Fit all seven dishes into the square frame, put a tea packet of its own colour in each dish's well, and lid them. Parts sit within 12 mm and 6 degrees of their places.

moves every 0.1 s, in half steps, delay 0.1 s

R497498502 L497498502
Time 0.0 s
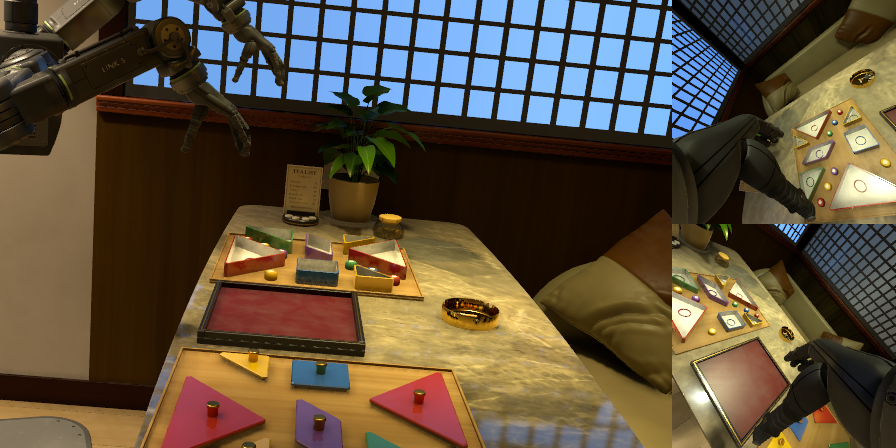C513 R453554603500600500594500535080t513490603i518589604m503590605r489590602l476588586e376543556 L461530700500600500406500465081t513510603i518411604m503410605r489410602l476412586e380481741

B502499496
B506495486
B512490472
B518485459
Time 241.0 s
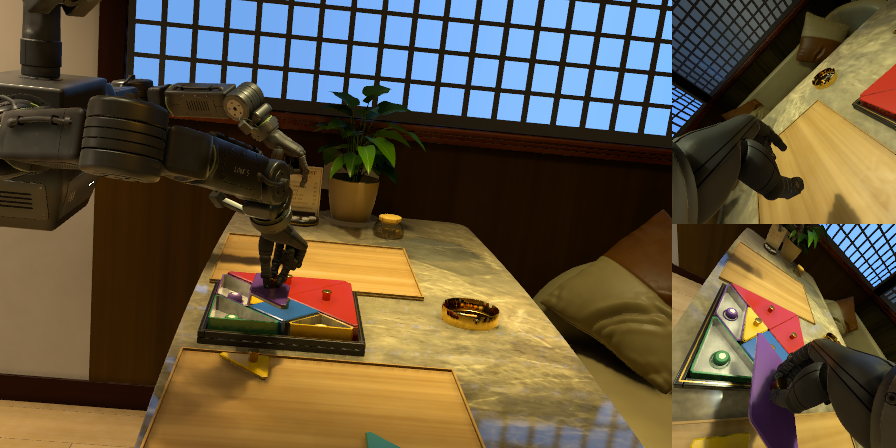C513 R482602578493600496548507588007t513528604i520549605m505547606r492535547l482535543e444536494 L483584692510599500401510498025t512487604i513434605m505463562r492466555l482467550e388550725

R452498637500500504500e567476607
R452498637499500503500
R452502637499500503500
R452506632499500503500
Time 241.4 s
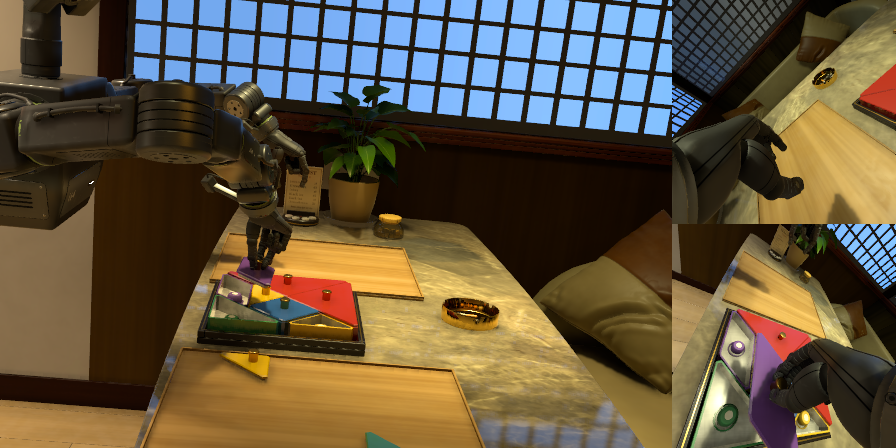C513 R474602602491599495547509588007t513528604i520549605m505547606r492535547l482535543e455532513 L483584692510599500401510498025t512487604i513434605m505463562r492466555l482467550e388550725

R458516619e539508614
R464526599501500502500e529514602
R477536566501500502500
R487544536
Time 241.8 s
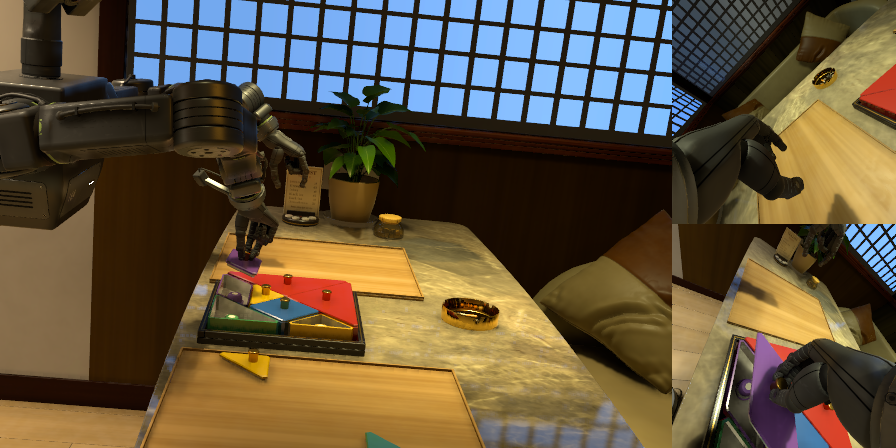C513 R468606620489599494547510588007t513528604i520549605m505548606r492535547l482535543e460534530 L483584693510599500401510498025t512487604i513434605m505463562r492466555l482467550e388550725

R494538513
R498530501
R499516498
Rt499512496m500493496r500501500
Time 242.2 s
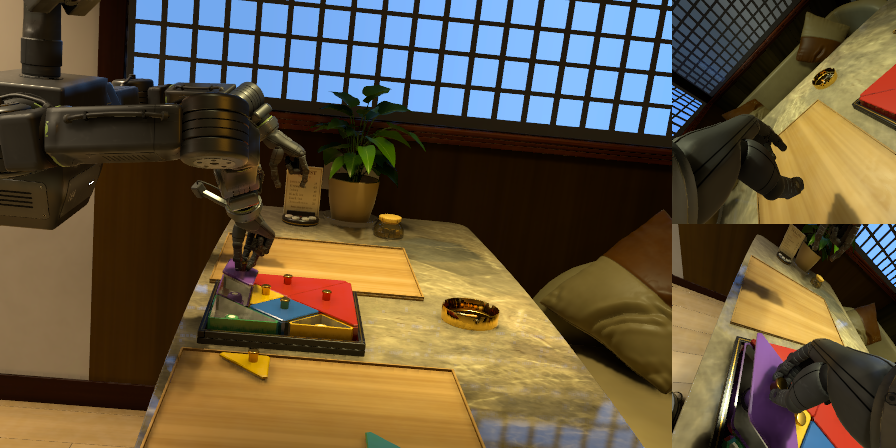C513 R467612621489599495547510588007t513528604i520549605m505547606r492535547l482535543e461538533 L483584692510599500401510498025t512487604i513434605m505463562r492466555l482467550e388550725

hold
hold
R489512490504496502500
R481524484508492505500
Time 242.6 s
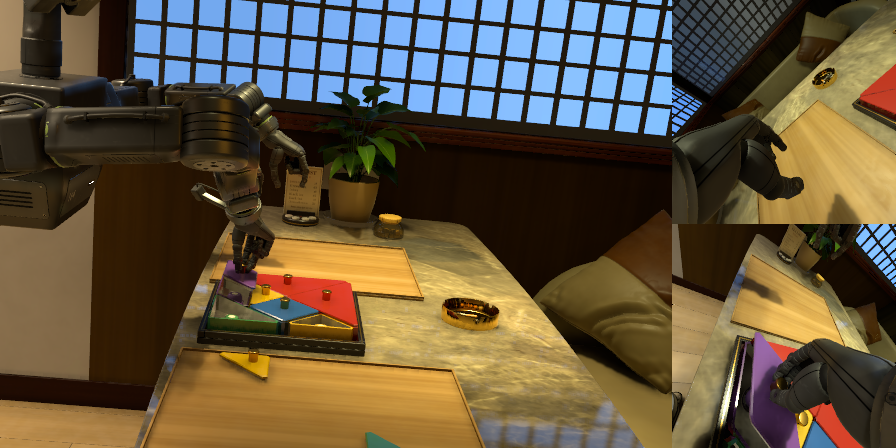C513 R467612621489599495547510588007t513528604i520549605m506548605r492536547l482535543e461539532 L483584692510599500401510498025t512487604i513434605m505463562r492466555l482467550e388550725

R482528485
R488524491505496504500
R499514498
R505508501500500500500
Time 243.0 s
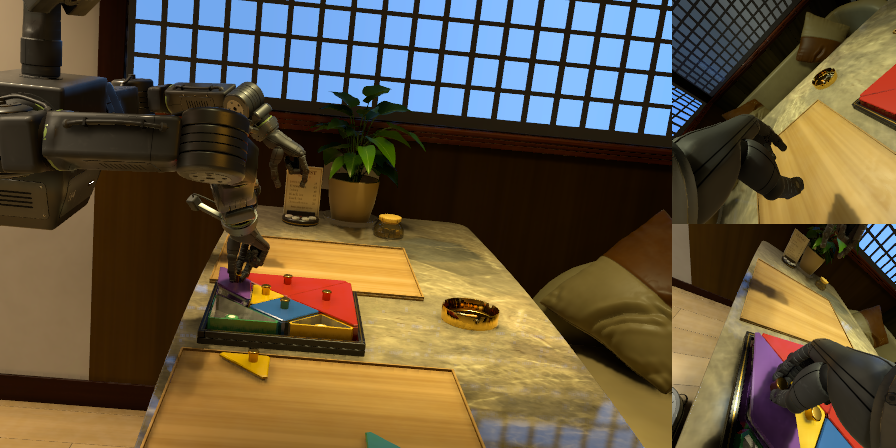C513 R465617620487599498544508590007t512528604i520549605m506548605r492536547l482535543e461543530 L483584692510599500401510498025t512487604i513434605m505463562r492466555l482467550e388550725

R504506500501500495500
R499506498504500488500
R494508494508500483500e499516487
R492506495510500482500e498518489
